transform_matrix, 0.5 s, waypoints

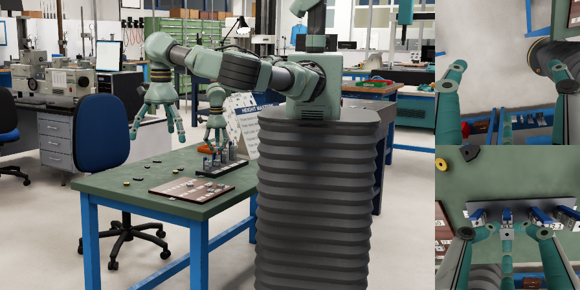R 443 -356 95, -3 1 -100, -79 -61 2, 24, tips 0 -22 147, 17 9 146, -17 9 146. L 424 419 304, 0 0 -100, 0 -100 0, 142, tips 0 82 147, 71 -41 147, -71 -41 147. Base. Camera -39 1744 582, 22 -95 -22, -97 -22 1
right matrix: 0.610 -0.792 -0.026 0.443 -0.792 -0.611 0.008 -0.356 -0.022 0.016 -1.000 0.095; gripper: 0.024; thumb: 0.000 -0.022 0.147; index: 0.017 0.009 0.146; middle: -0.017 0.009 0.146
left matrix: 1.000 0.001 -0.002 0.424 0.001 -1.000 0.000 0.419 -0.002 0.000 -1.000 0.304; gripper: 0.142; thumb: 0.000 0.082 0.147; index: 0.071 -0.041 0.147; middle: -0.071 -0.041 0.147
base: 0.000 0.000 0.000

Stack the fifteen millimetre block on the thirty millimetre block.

right matrix: 0.610 -0.792 -0.026 0.443 -0.792 -0.610 0.008 -0.357 -0.022 0.015 -1.000 0.090; gripper: 0.009; thumb: 0.000 -0.013 0.143; index: 0.011 0.002 0.142; middle: -0.011 0.003 0.143
left matrix: 1.000 0.001 -0.002 0.424 0.001 -1.000 -0.001 0.419 -0.002 0.001 -1.000 0.304
